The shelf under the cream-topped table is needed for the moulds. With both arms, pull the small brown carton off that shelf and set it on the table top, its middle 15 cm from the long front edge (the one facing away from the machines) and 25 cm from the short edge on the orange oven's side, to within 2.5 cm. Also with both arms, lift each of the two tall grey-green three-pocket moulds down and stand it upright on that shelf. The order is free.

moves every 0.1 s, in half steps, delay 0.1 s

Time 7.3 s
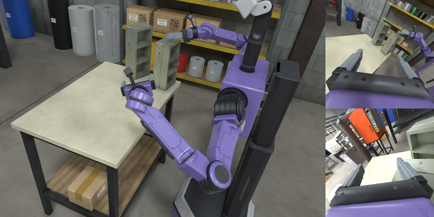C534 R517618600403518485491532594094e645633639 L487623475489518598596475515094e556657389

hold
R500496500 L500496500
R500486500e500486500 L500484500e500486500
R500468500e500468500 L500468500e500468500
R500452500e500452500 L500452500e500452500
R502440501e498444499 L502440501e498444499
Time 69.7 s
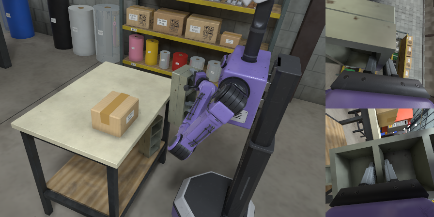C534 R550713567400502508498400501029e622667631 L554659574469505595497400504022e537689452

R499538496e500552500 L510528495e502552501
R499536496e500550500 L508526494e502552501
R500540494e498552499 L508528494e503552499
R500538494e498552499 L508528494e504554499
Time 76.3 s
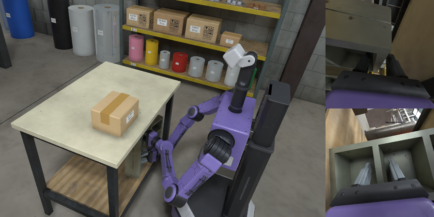C534 R485811550410500457500400500052e576740593 L486756558426501567500400500052e539750439

R533500515 L527504475
R556500528 L546502457
R574500536 L558500446
R582498538 L567500438
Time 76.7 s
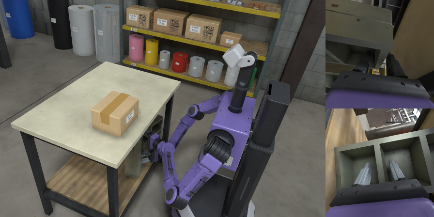C534 R491811553410500457500400500052e579739600 L491756554426501567500400500052e541750432

R583498541e541486567 L570500437
R580498538500500500540 L567500440502500501540
R571498535500500500540 L558500448502500501540
R551498524500500500533 L540500463500500500526
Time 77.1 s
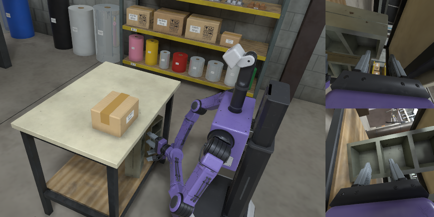C534 R505811560410501457500400500077e586737611 L503756543426500567500400500083e546747422

L522500480500500500500
R509498503
hold
hold
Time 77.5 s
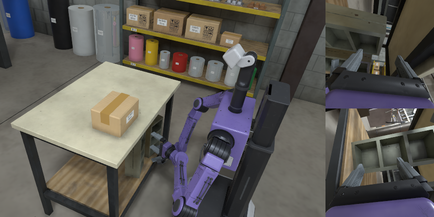C534 R510811562410501457499400500094e587736613 L507756540426500567500400500094e547746419

hold
hold
hold
hold
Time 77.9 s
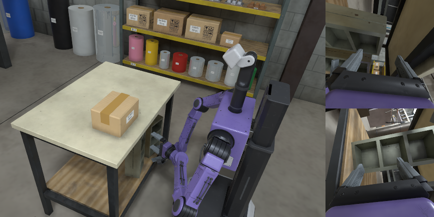C534 R510811562410500457500400500094e587736613 L507756540426500567500400500094e547746419

hold
R500500500
hold
hold
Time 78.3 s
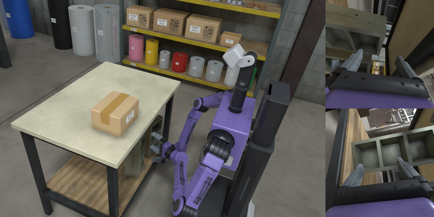C534 R510811562410500457500400500094e587736613 L507756540426500567500400500094e547746419

done
